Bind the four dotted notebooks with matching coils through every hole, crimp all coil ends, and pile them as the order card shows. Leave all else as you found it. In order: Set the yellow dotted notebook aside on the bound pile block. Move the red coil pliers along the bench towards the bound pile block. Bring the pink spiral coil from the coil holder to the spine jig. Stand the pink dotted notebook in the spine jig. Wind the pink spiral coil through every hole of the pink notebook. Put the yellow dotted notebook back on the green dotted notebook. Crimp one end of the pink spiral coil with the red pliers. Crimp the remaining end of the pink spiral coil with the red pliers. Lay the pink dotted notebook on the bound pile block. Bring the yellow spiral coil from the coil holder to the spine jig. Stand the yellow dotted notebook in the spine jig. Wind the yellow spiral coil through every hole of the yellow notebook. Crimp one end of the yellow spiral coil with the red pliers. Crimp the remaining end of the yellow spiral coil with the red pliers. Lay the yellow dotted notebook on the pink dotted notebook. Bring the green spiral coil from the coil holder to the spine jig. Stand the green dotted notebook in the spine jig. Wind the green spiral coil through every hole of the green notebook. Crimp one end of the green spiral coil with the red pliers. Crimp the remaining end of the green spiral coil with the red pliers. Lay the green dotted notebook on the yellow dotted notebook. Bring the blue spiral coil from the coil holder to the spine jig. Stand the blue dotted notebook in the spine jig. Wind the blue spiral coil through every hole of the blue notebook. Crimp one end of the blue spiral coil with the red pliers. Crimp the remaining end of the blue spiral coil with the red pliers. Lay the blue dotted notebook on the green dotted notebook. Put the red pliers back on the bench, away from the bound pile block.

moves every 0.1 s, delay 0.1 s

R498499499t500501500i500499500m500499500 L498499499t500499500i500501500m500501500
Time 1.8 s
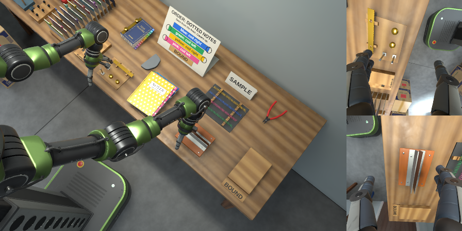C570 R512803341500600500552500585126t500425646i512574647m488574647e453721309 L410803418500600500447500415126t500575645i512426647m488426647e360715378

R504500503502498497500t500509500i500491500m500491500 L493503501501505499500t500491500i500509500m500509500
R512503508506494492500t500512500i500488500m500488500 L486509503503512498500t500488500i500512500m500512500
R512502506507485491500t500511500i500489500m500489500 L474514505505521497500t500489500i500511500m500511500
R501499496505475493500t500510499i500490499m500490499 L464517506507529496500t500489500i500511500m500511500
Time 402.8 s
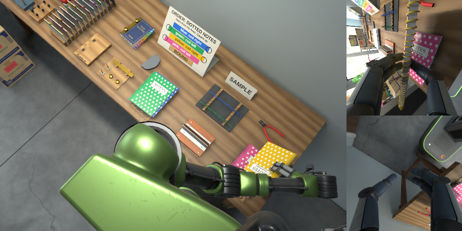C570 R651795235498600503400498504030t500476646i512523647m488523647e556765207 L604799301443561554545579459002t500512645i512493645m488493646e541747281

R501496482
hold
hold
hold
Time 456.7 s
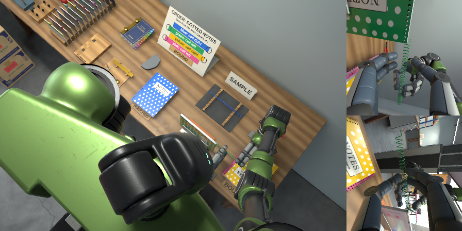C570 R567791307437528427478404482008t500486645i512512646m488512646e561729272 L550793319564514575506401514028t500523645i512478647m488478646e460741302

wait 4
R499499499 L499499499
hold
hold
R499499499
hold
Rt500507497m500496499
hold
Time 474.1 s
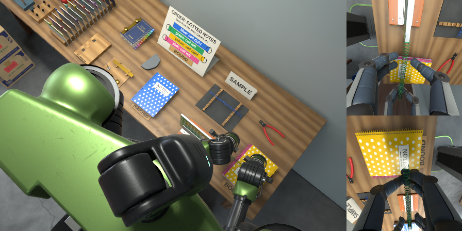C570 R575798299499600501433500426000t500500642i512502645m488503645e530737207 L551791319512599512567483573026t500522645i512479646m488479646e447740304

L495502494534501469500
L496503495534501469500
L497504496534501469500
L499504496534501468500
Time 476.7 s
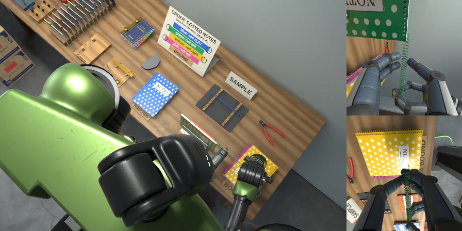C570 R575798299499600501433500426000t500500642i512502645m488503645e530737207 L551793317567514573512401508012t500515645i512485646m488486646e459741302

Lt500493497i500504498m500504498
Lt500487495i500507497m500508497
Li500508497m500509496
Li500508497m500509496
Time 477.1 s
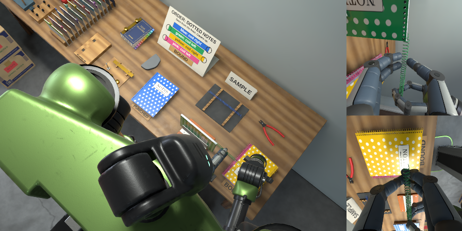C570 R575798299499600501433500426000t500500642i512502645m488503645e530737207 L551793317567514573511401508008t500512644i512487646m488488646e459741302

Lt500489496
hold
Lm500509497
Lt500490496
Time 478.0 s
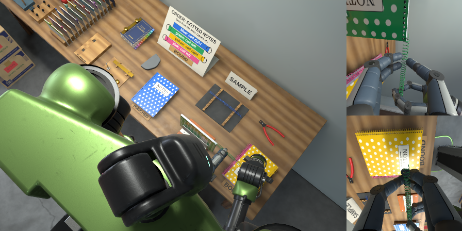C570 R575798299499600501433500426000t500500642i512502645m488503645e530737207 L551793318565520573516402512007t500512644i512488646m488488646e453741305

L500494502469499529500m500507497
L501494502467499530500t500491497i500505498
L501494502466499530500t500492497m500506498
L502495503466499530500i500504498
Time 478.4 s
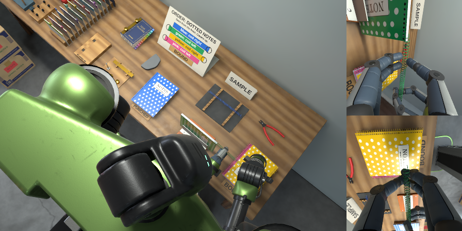C570 R575798299499600501433500426000t500500642i512502645m488503645e530737207 L551792318550564559545423545008t500513645i512488646m488488646e441739310

L503495503466499530500m500505498
L504496504466499530500
L504497504466500530500
L505498504466500531500i500505498m500507497
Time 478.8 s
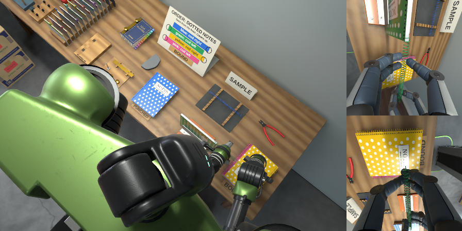C570 R575798299499600501433500426000t500500642i512502645m488503645e530737207 L551792319521594528563465569008t500512645i512488646m488487646e445740305

L505499503466500531500
L504500503466500531500t500492497i500506498
L504500503466500530500m500508497
L504501504466500530500
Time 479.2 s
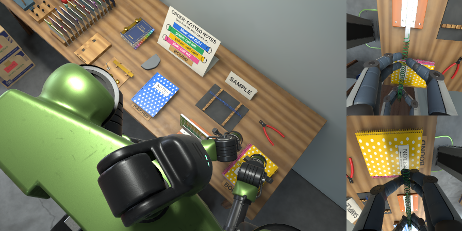C570 R575798299499600501433500426000t500500642i512502645m488503645e530737207 L552792320486598489566517573008t500512645i512488646m488487646e465740304

L503502504466500530500
L503502504466500531500
L502503504466500530500
L502502503469499527500
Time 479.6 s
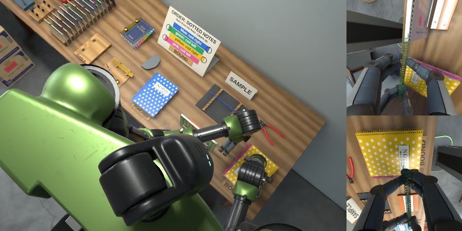C570 R575798299499600501433500426000t500500642i512502645m488503645e530737206 L553792320454576454551565556008t500512644i512487646m488487646e489734313

L501502503474499523500
L500502502478499520500
L499502501482500516500
L498501499489500510500
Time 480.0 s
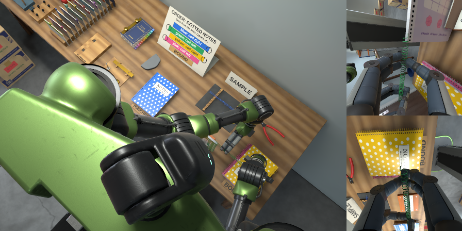C570 R575798299499600500433500426000t500500642i512502645m488503645e530737206 L553792321438543434529590532008t500512644i512487646m488487646e508723323

L498500499495500505500t500495498i500504499m500505499
Lt500499500i500501500m500501500
Lt500501500i500499500m500499500
Rt500513493i500488494m500489494 Lt500502500i500498500m500498500
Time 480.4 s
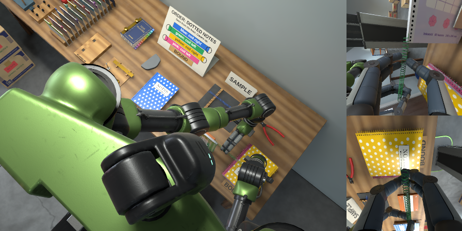C570 R575798299499600501433500426000t500500642i512502645m488503645e530737206 L553792321436534431523594525009t500513645i512487646m488487646e512719326

Rt500506497i500493497m500494497 L498500500t500503500i500496500m500497500
Rt500501500i500498499m500499500 Lt500506500i500494500m500495500
Rt500496502i500502501m500503501 Lt500507500m500495500
Li500496500m500496500
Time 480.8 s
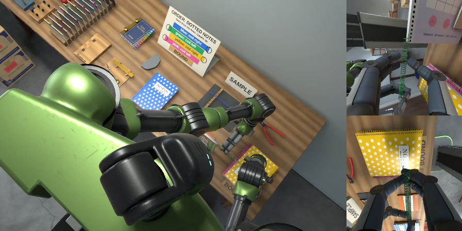C570 R575798299499600501433500426000t500499643i512503646m488504646e530737206 L553792321436534431523594525018t500517645i512482646m488483646e512719325

Ri500501500 Lm500497500
Rt500499500i500500499m500499500
Rt500508495i500492496m500492496 L499499499502500498500
Rt500516490i500486492m500486492 L498498499507500493500
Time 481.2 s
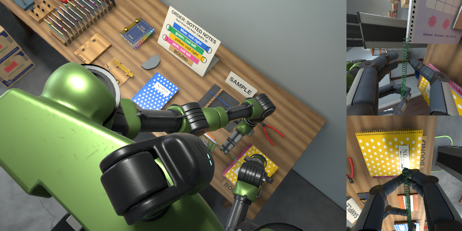C570 R575798299499600501433500426000t500498643i512504646m488505646e530737206 L553792321436535432523594526025t500521645i512480646m488479646e512720325

Rt500518489i500484492m500484492 L498497498513500487500
Ri500485492 L496497498518500484500
Rt500515491 L496496497522500480500
L496495496527500476500
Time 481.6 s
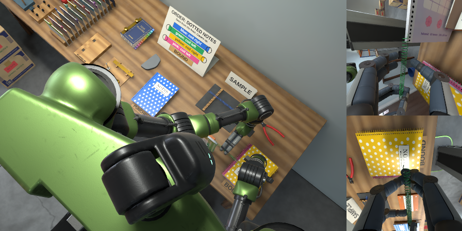C570 R575798299499600501433500426000t500501641i512502645m488502645e530737206 L553792321443557440538582542025t500521645i512480646m488479646e498730318

L496495496531500471500
L496494495533500469500
L495495495533500469500
L495496495533500469500
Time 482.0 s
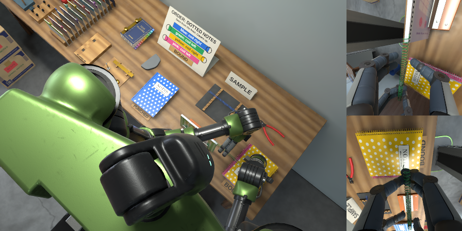C570 R575798299499600501433500426000t500501641i512502645m488502645e530737206 L552792320468589468560545566025t500521645i512480646m488479646e475739307

L495497495533500469500
L495498495533500469500
L495499494533500469500
L495500494534500469500
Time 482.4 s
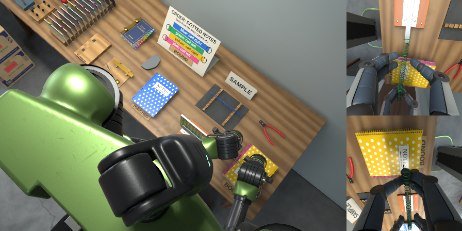C570 R575798299499600501433500426000t500501641i512502645m488502645e530737207 L552792319502600505567494574025t500522645i512480646m488479646e452741303

L496501495534500469500
L496502495534500469500
L497503496534501469500
L497503496534501469500
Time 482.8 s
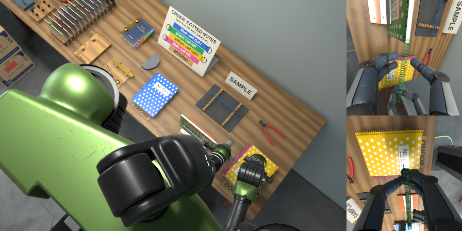C570 R575798299499600501433500426000t500501641i512502645m488502645e530737207 L551792319535584543556445562025t500522645i512480646m488479646e441739308

L498503496534501469500
L499503496534501468500
L500504496533501469500
L500504496531501471500
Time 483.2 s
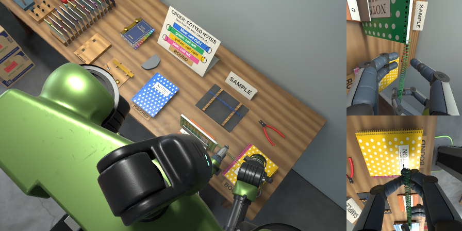C570 R575798299499600500433500426000t500501641i512502645m488502645e530737207 L551793319558544568530410533025t500522645i512480646m488479646e447740308

L500503496526501476500
L500501497516501485500
hold
L499500500502500498500
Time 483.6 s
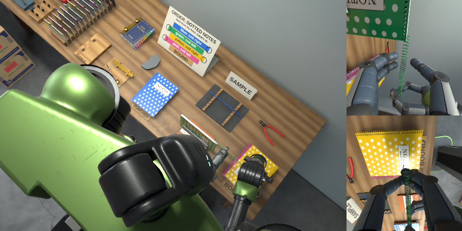C570 R575798299499600501433500426000t500501641i512502645m488502645e530737206 L551793317566514574510401510025t500522645i512480646m488479646e459741302

L498500501
hold
hold
hold
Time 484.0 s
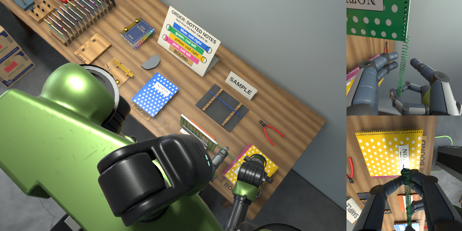C570 R575798299499600501433500426000t500501641i512502645m488502645e530737207 L551793318566513574509401510025t500522645i512480646m488479646e460741302

hold
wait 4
L499500499501501501500
L499500498501503502500t500497500i500503500m500504500
Lt500491500i500504500m500505500
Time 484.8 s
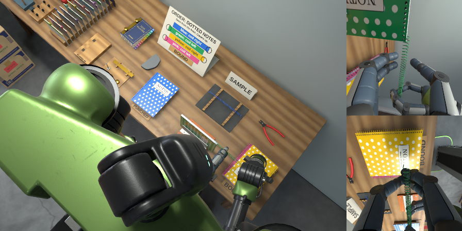C570 R575798299499600501433500426000t500501641i512502645m488502645e530737207 L551793318566514574510401509024t500521645i512480646m488480646e459741302

Lt500497500
L499500499t500496500i500504500m500505500
Lt500497500i500504500m500505500
Li500504500
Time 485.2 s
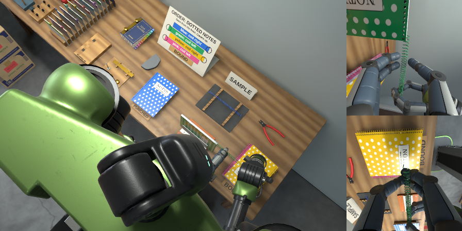C570 R575798299499600501433500426000t500501641i512502645m488502645e530737207 L551793317567514573511401509013t500515645i512485646m488486647e458741303

Lt500499500i500501500m500501500
Lt500494497i500505498m500506497
Lt500488495i500509497m500510496
Lt500488495i500509497m500510496
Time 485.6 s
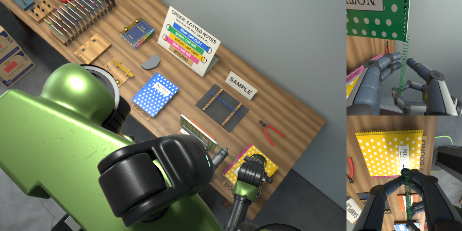C570 R575798299499600501433500426000t500501641i512502645m488502645e530737207 L551793317567514573511401509008t500513644i512487646m488488646e458741303

hold
Li500508497
hold
Lt500490496
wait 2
Rt500509495i500491495m500491495 L500498501491499509500
Rt500503499i500496498m500496498 L500496502482498518500
